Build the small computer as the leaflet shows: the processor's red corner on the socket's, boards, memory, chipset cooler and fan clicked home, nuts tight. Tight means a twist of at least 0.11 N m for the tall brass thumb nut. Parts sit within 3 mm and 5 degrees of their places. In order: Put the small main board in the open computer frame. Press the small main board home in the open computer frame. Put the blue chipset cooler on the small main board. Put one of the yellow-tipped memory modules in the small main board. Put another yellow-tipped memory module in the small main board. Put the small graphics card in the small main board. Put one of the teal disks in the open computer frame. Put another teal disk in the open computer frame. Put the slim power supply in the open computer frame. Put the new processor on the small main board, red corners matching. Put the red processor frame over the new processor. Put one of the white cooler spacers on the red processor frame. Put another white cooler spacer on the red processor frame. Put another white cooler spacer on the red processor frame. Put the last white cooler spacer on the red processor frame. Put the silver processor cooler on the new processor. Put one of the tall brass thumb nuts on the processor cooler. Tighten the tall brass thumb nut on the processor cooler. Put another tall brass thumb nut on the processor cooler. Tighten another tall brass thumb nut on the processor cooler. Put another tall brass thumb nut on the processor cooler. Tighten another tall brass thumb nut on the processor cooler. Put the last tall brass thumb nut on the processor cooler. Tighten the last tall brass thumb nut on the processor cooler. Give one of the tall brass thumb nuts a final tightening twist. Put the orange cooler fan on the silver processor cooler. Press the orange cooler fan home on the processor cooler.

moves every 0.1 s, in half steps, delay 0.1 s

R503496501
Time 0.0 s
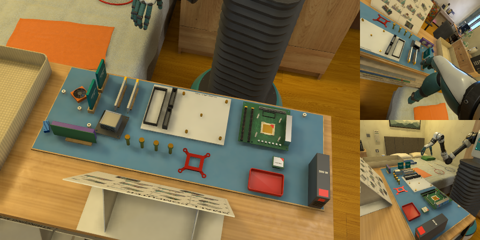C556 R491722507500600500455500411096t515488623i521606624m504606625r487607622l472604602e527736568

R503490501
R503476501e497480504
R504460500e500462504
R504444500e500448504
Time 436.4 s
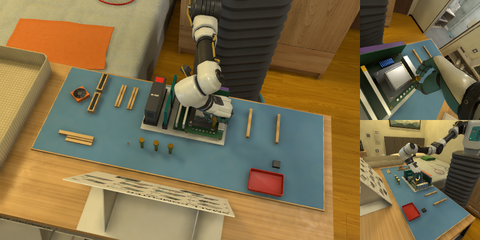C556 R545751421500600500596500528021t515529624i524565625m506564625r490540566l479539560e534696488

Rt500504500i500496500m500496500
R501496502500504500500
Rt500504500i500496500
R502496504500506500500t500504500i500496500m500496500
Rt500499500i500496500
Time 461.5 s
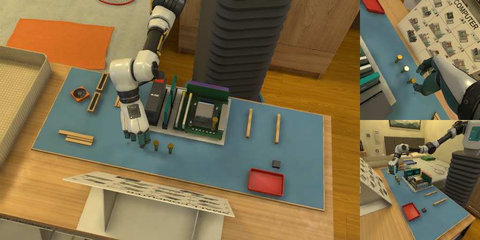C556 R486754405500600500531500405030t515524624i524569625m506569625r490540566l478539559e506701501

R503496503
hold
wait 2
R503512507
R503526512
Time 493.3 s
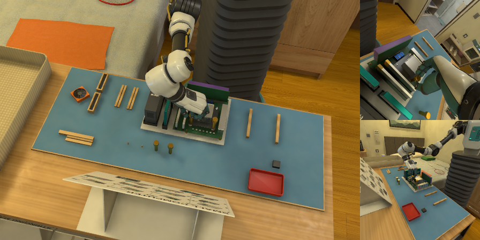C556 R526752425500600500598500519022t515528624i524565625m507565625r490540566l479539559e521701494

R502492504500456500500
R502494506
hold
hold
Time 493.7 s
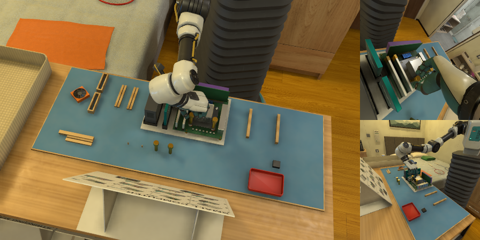C556 R526752425500600500593500537022t515528624i524565625m507565625r490540566l479539559e525694488

hold
R503496503500502500500t500504500i500495500m500495500
R503496503500504500500
R502496504500504500500t500504500i500495500m500495500
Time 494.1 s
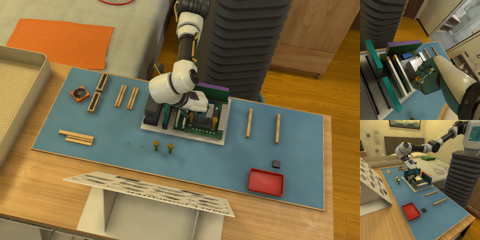C556 R526751425500600500593500536015t515531624i524561625m507561625r490540566l479539559e525694488

R502496504500504500500t500499500i500495500m500495500
R502496504500506500500i500495500m500495500
R502496504500510500500t501500500i500498500m500499500
R501496502498532501500t501510498i499496498m499496498r500500499l500500499
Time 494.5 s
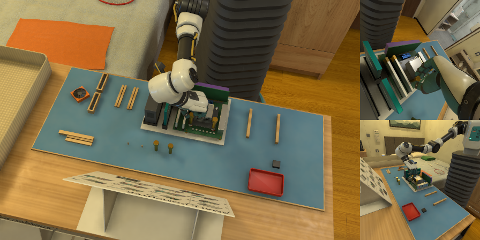C556 R526751425500600500595500532013t514530624i524558626m507558626r490540566l479539559e524696490

R499498503499558503500t502519494i498492496m499492495r500500497l500500497
R500498504500574500500t503524491i497488495m499489494l501500497
R502496506499588498500t503522492r500500497
R502496506500600500500i497487495r500500497l501501498
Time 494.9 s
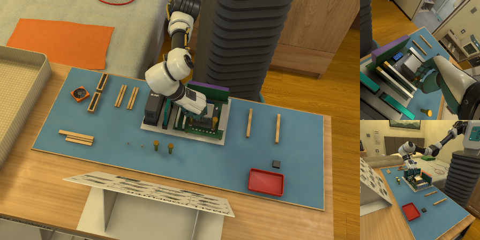C556 R526752425499600500599501484009t514534624i524558625m506557625r490540563l479539557e515709503

R504496505500610500500m500489495r500500497l501500498
R503496503500614500500i497488495r500500497l500500498
R503496503500616500500r500500497l500500498
R503496503498616501500
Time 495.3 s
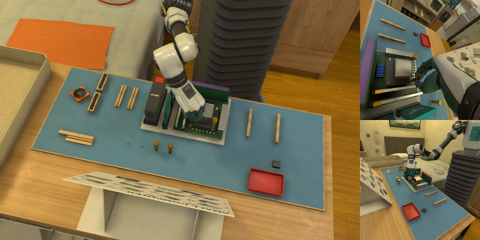C556 R526752425500600501558501419009t513534624i524557625m506558625r491540560l479540554e514721520

R503496503498614501500r500501498l500501498
R503496503500612500500
R503496503501604502500
R503496503501590502500t505521492m499488494r499501499l500501499
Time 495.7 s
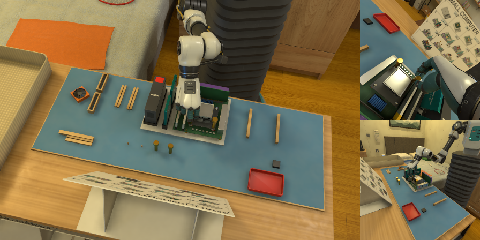C556 R526752425501600500484500401009t513534624i524557625m506558625r491541558l479541552e531728525

R504496505501582502500
R503496503501578502500
R503496503501576502500r500501499
R503496503503578501500
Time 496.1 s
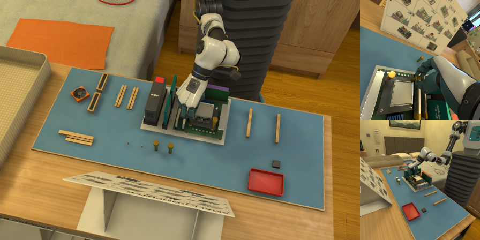C556 R526752425501600499434500425009t514534624i524558625m506558625r490541557l478542551e544726522

R503496503503578501500
R503494503503580501500
R503494503503578501500
R503494503503578501500
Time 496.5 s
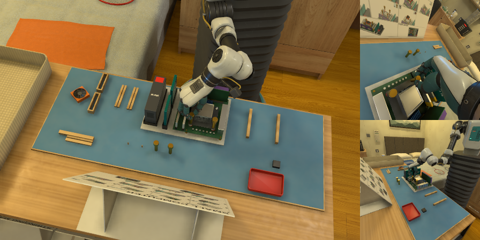C556 R526752425501600500404501471009t514534624i524558625m506557625r490542556l478542551e551720512

R503494503500578500500
R503494503500578500500
R503494503500576500500
R503494503500576500500
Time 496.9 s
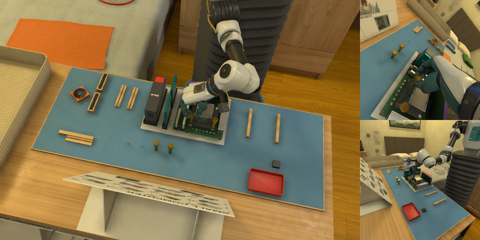C556 R526752425500600500403500526009t515534624i524558625m506557625r490542556l478542551e553709499

R502494504500556500500
hold
hold
R502494504500500500500
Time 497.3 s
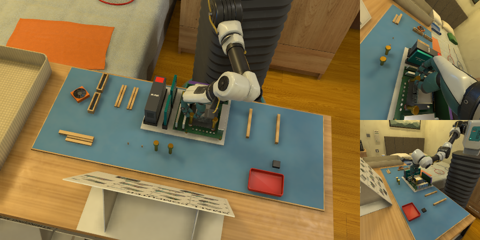C556 R526752425500600500413500549009t515534624i524558625m506557625r490542556l478542551e552703494

hold
R503494503t502521492i497487495m500490495r500501499
R503494503500494500500t501514495i498491497m500493497
R503494503500480500500t500503499i500498499m500498499r499500500
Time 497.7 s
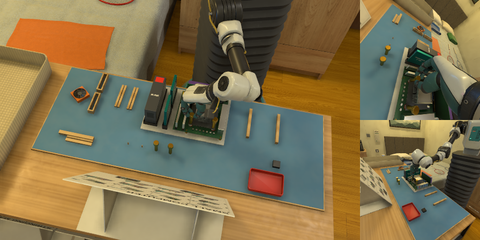C556 R526752425500600500412500548009t514534624i524558625m506557625r490543556l478542551e552703494

R503496503500460500500t500498500i500501500m500501500r500499500
R503496503499434498500t500497500i500503500m500504500
R503496501497412499500t500495500i500506500m500507500r500500501l500500501
R501496502498402501500m500507500r500499502l500500503
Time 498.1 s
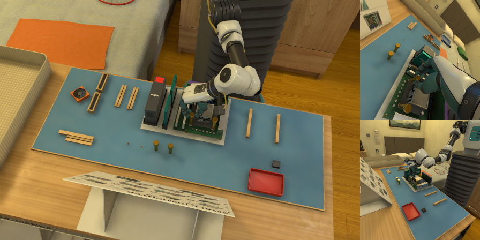C556 R527751425501600500400501498019t515529624i524564626m506563625r490542557l478542552e552713504

R501498502499400503500i499504500m500505500r500499506l500499503
R499498503500400500500t500500501i499501500m500502500r500499504l501498505
R500498504500400500500l501498504
R502496504498400501500r500500502l500500503
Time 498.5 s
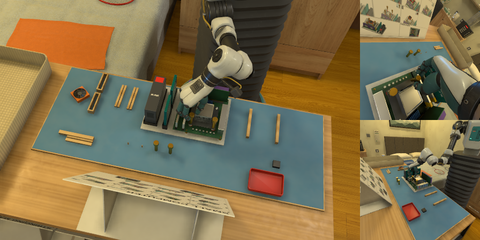C556 R526752426501600501419501441023t515528625i523566626m506566625r490541561l479540557e548724518

R502496504498400501500l500500502
R501496502500402500500m501499500r500500502l500500502
R501496502500400500500r500500502
R501498502499400498500r500500502
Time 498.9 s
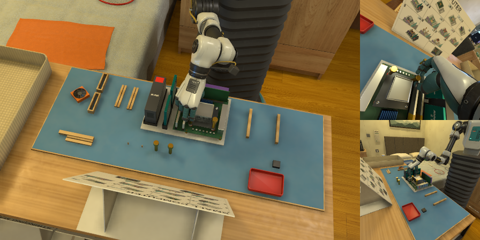C556 R526751426499600501478501403022t515529625i523566626m506565625r490540564l478539559e534728525

R501498502499400498500r500500502
R501496502499400498500
R501496502499412498500
R501496502501446497500
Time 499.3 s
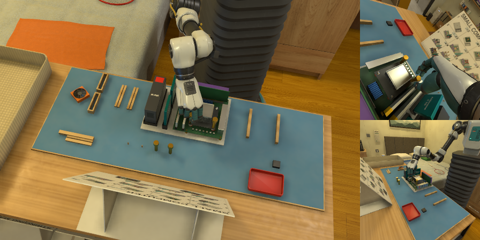C556 R526751426499600500544500410022t515529625i523566626m507565625r490540566l478539559e517723523

hold
hold
hold
hold
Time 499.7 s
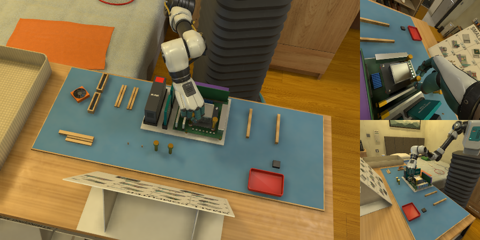C556 R526751426500600500551500414022t515529625i523566626m507565625r490540566l478539559e515722522

hold
hold
R502498499
hold
hold
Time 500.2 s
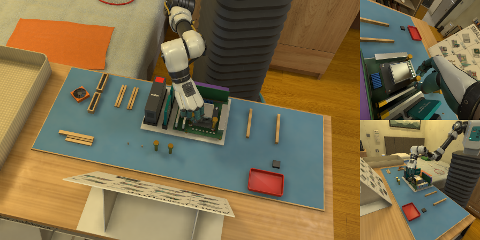C556 R526752425500600501551500414022t515529625i523566626m507565625r490540566l478539559e515722522

hold
R501496502500502500500t500506500i500495500m500495500
R501496502500504500500
R501496502498504501500t500506500i500494500m500495500
R503496501498504501500t500501500i500494500m500495500
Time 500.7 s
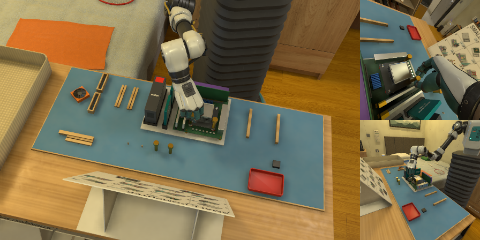C556 R526752425500600500549500413013t515532625i523561626m507561625r490540566l478539559e515722522

R503498501500506500500i500498500m500495500
Rt501511496i499496498m499497498
R502498504501504502500t502522492i499493496m499494496r500500497l501500498
R502496504500510500500t503528489i498489496m499491495
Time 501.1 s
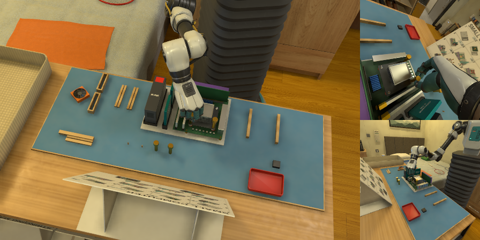C556 R526752425500600500547500412010t515534624i524559625m506559625r490540565l479539559e516723523

R503496501500536500500i498488496r500500497l501500497
R503496501500562500500t503525490m499490495r500500497
R504496500501576502500l500500498
R503496501501580502500t505524491m500489495r500500497l500500498
